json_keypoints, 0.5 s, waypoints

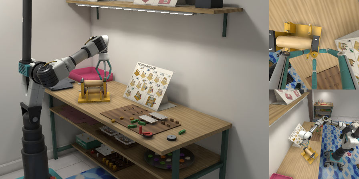R 645 127 969, 0 0 -100, 56 -83 0, 38, tips 0 -25 200, 23 13 199, -21 14 199. Base. Camera -722 -2021 1663, 58 76 -29, 79 -61 -1
{"arm": {"points": [644.9, 126.6, 1088.9, 628.4, 151.1, 969.0, 661.1, 102.7, 968.8], "thumb": [0.0, -25.1, 199.7], "index": [22.9, 13.1, 198.9], "middle": [-21.3, 13.7, 199.3]}, "base": [0.0, 0.0, 0.000]}

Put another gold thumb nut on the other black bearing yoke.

{"arm": {"points": [645.4, 126.5, 1104.3, 629.2, 150.4, 984.4, 661.3, 103.0, 984.2], "thumb": [0.0, -25.3, 199.3], "index": [21.9, 12.1, 199.9], "middle": [-21.5, 13.0, 199.3]}, "base": [0.1, 0.1, 0.000]}
